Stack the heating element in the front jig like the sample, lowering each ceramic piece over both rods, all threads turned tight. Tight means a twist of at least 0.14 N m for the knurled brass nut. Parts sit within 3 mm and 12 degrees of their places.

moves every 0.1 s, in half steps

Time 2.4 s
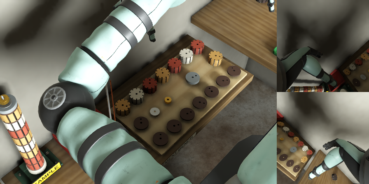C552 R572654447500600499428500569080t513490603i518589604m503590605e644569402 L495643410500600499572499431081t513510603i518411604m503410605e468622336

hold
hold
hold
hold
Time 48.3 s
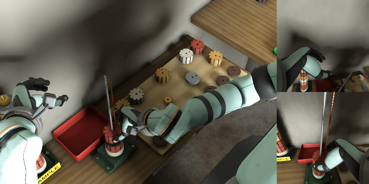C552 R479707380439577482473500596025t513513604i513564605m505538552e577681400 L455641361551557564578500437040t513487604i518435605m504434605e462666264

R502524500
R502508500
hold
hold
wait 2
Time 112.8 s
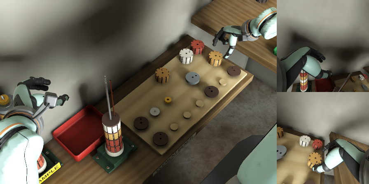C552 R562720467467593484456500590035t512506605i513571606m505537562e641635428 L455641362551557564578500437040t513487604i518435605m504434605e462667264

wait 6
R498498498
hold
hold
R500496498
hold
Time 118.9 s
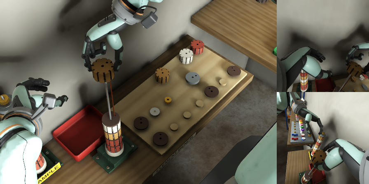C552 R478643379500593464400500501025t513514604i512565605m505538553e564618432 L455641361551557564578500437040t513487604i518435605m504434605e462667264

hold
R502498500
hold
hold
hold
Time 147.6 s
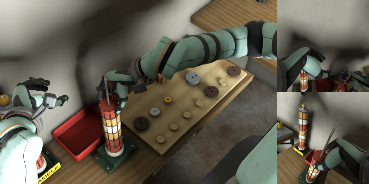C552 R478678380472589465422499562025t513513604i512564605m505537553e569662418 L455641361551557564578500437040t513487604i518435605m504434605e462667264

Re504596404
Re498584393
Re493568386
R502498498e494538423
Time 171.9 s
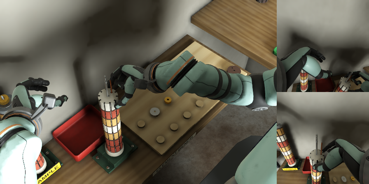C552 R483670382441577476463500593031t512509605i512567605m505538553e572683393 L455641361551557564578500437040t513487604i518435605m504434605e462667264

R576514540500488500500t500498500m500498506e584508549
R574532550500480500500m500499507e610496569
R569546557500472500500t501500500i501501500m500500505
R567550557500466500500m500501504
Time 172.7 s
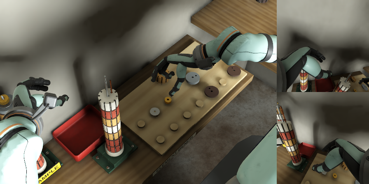C552 R513689404456577454428500570034t513507605i513571605m505537562e622670417 L455641361551557564578500437040t513487604i518435605m504434605e462667264

R566550555500466500500
R563550557500466500500
R563550557500466500500e528430530
R563548559500468500500e517466510
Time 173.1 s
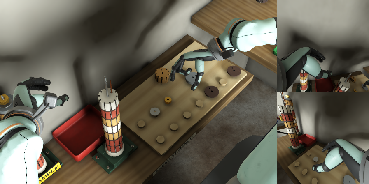C552 R528701417469577444413501549034t513507605i513571605m505537562e634653424 L455641362551557564578500437040t513487604i518435605m504434605e462667264

R563548557500466500500
R562548552500464502500
R562550550500466502500
R560548550500466502500
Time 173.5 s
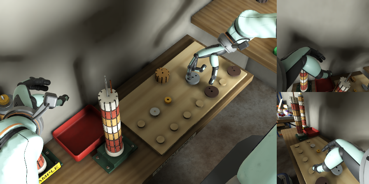C552 R543713430483577438403500526034t513507605i513571605m505537562e635657422 L455641362551557564578500437040t513487604i518435605m504434605e462667264

R555542545500468500500
R540530533500478500500
R526520519500486498500
R513508508502492498500
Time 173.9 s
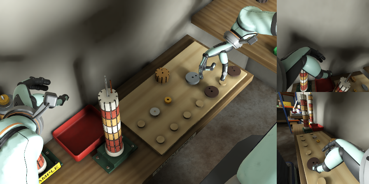C552 R552720437493576435400499510034t513507605i513571605m505537562e629660422 L455641362551557564578500437040t513487604i518435605m504434605e462667264

hold
hold
hold
hold
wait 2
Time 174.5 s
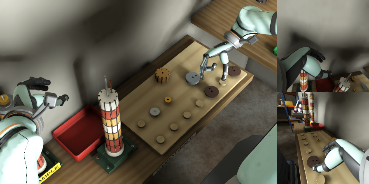C552 R553721438495577436400500507034t513507605i513571605m505537562e629660422 L455641362551557564578500437040t513487604i518435605m504434605e462667264

hold
hold
R498498498
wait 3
R500504486
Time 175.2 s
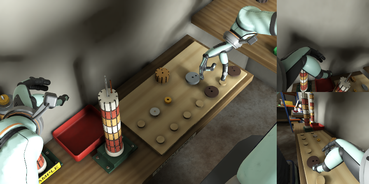C552 R553721438495577436400500507034t513507605i513571605m505537562e628661422 L455641362551557564578500437040t513487604i518435605m504434605e462667264

R499512474
R498524471
R499534476
R500528486
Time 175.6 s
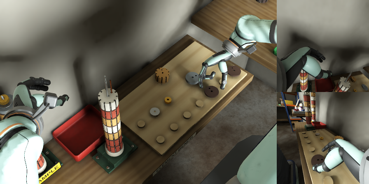C552 R552726433495576436400500507034t513507605i513571605m505537562e629664420 L455641362551557564578500437040t513487604i518435605m504434605e462667264

R501520494
R500510498
hold
hold
Rt500502500i500497500
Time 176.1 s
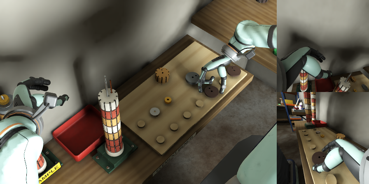C552 R552730432495576436400500507034t513507605i513571605m505537562e628666419 L455641362551557564578500437040t513487604i518435605m504434605e462667264

Rt500508500i500492500
Rt500501500i500498500
Rt500507500i500494500m500500499
Rt500503500m500500501
Rt500504500i500495500
Rm500499500
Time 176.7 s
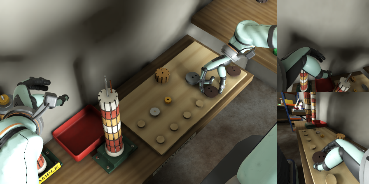C552 R552730432495577436400500507026t513512605i513565606m505537563e628666419 L455641362551557564578500437040t513487604i518435605m504434605e462667264

Rt501510498i501490498m500500497
Rt501517497i502484497
Rm500500497
Rt501518497i502483497m500500497
R502494498500506500500
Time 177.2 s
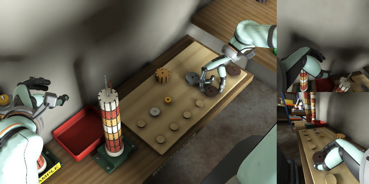C552 R552730432495577436400500507024t513513604i514564605m505537559e628666419 L455641362551557564578500437040t513487604i518435605m504434605e462667264

R502494498500514500500m500500497
R504494499500524500500
R504494497500530500500
R504498497500532500500i501483496m500500498
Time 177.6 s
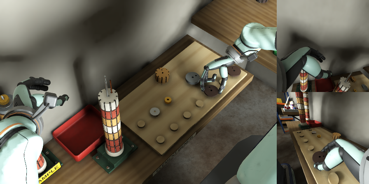C552 R552729432485577437403500524024t513514605i514564606m505537556e634665416 L455641362551557564578500437040t513487604i518435605m504434605e462667264

R504500499500530502500
R502500496500522502500
R502498496500514500500m500501498
hold
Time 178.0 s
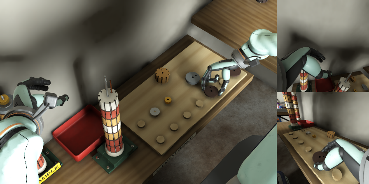C552 R553730432474576441408500540024t513513605i513564605m505537554e639665413 L455641362551557564578500437040t513487604i518435605m504434605e462667264

hold
Rt502513498i501487498
Rt500504500i500496500
R500498498t500499500i500501500m500500501
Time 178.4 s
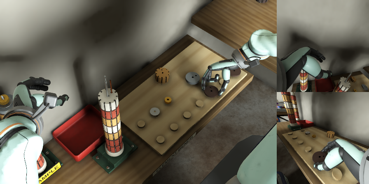C552 R553730432474576441409500541025t513513605i513564606m505538553e640665413 L455641362551557564578500437040t513487604i518435605m504434605e462667264

Rt500499500i500501500
Rt500498500i500501500
Rt500498500i500502500
Rt500495500i500505500m500499501
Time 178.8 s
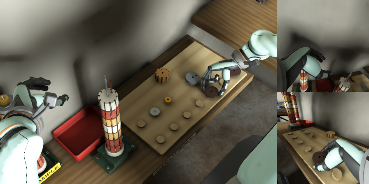C552 R552730432474576441409500541028t513511605i513566606m505538554e639665413 L455641362551557564578500437040t513487604i518435605m504434605e462667264

Rm500499504
Rt500498500m500499506
Rm500499506
Rm500500504
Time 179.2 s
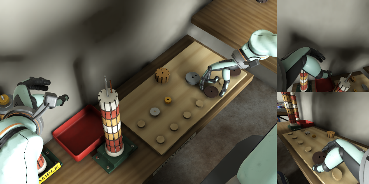C552 R552730432474576441409500541034t513507605i513571606m505536558e639665413 L455641362551557564578500437040t513487604i518435605m504434605e462667264

Rm500500503
hold
R500498498500494500500i499500500
R498498498500486500500
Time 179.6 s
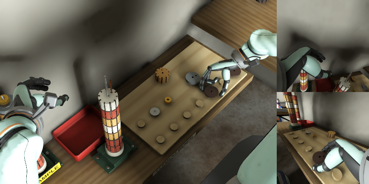C552 R553730432476576440407500537033t513507605i513571606m505536562e639665413 L455641362551557564578500437040t513487604i518435605m504434605e462667264

R496498498500476500500
R496498498502470500500
R496496499502468500500
R496496499500470500500
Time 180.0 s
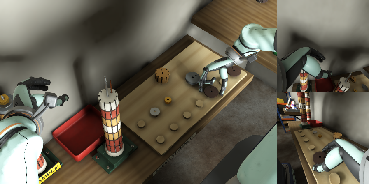C552 R552730432489577437401499516033t513507605i512571606m505536562e632666417 L455641362551557564578500437040t513487604i518435605m504434605e462667264

R498496498500478500500
R500496498500486500500
hold
hold
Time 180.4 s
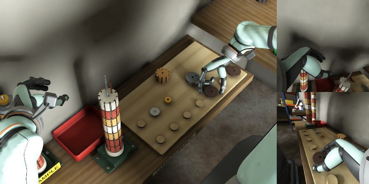C552 R552730431495576436400499507033t513507605i512571606m505536562e628666418 L455641362551557564578500437040t513487604i518435605m504434605e462667264

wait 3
Rt500505500i500496500
Rt500510500i500490500
Rt500502500i500498500
Rt500509499i501492499m500500498
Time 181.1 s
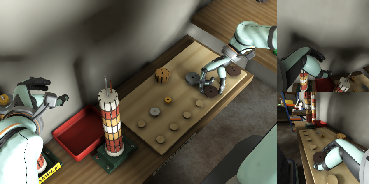C552 R552730431495576436400499507027t513512605i512567606m505536562e628666419 L455641362551557564578500437040t513487604i518435605m504434605e462667264

Rt501514497i502487497m500500497
Rt501517497i502484497
R500484498t501518497i502483497m500500497
R500458498m500500497
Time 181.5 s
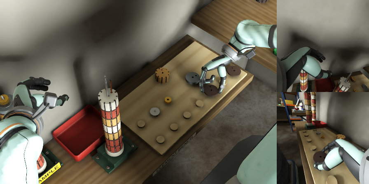C552 R552728431495576436400500507024t513514604i513565605m505536559e628666419 L455641362551557564578500437040t513487604i518435605m504434605e462667264

R493432493500504500500
R478412483500510500500m500500497e532452520
R463406471500516500500
R451412459498522500500
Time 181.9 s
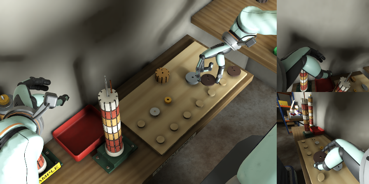C552 R547712428491577437401500514023t513514605i513565605m505536556e635656422 L455641362551557564578500437040t513487604i518435605m504434605e462667264

R441418454498526502500m500500498
R439420454500528502500
R439420454500528500500
R439420454498528502500
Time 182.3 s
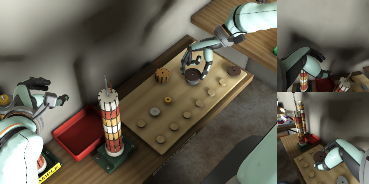C552 R531692417477577441407500537023t513514605i513565605m505536554e636645427 L455641362551557564578500437040t513487604i518435605m504434605e462667264

R440420452498528502500t502517497m500501499e471476522
R440420452500528502500e462502515
R440420452500528502500e450522512
R439420454498528500500
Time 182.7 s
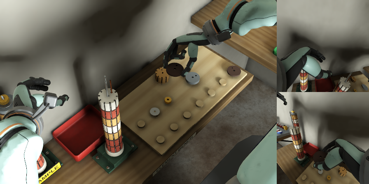C552 R517675407464577447417500555024t513514605i513565605m505537553e627644431 L455641362551557564578500437040t513487604i518435605m504434605e462667264

R439418456500530502500
R439420454500530502500
R439420454498530502500
R439420454500528500500
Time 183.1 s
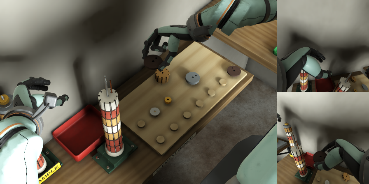C552 R503658397453576456431499572024t513514605i513565605m505537553e606647435 L455641362551557564578500437040t513487604i518435605m504434605e462667264

R438424452500526500500
R436428449500526500500
R431448445500520500500
R423476442500512500500
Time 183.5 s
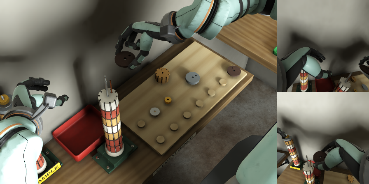C552 R489646387447577464443499582024t513514605i513565605m505537553e575640433 L455641362551557564578500437040t513487604i518435605m504434605e462667264

R434500451
R458514468
R480514483
hold
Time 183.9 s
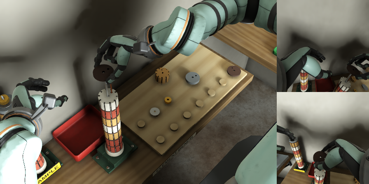C552 R478647379446577465445499583024t513514605i513565605m505537553e562640426 L455641361551557564578500437040t513487604i518435605m504434605e462667264

R502500500500500502500
hold
hold
hold
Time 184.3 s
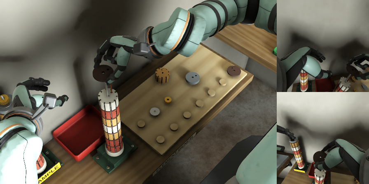C552 R478648379446576465445499583024t513514605i513565605m505537553e562641426 L455641361551557564578500437040t513487604i518435605m504434605e462667264

R504496501
hold
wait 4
R504498501
R506498501
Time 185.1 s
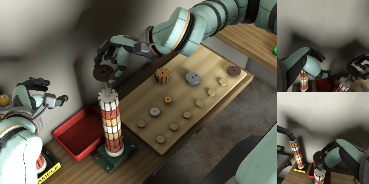C552 R478648380446576465445499583024t513514605i513565605m505537553e563641426 L455641361551557564578500437040t513487604i518435605m504434605e462667264

hold
hold
hold
R502498500500496498500
R504500501503490494500
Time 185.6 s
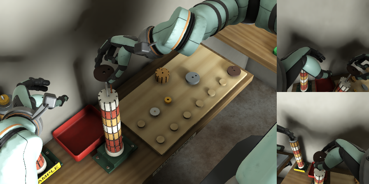C552 R478648380447577464444499583024t513514605i513565605m505537553e563641426 L455641361551557564578500437040t513487604i518435605m504434605e462667264

R504502499503490494500
R504506501
R504508501
R504508499
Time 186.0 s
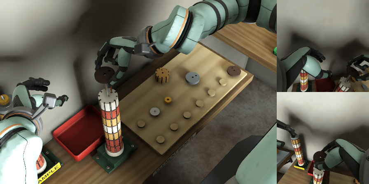C552 R478650380450579463440500580024t513514605i513565605m505537553e564641427 L455641361551557564578500437040t513487604i518435605m504434605e462667264

R504506499
R502502500
hold
hold
R504498501
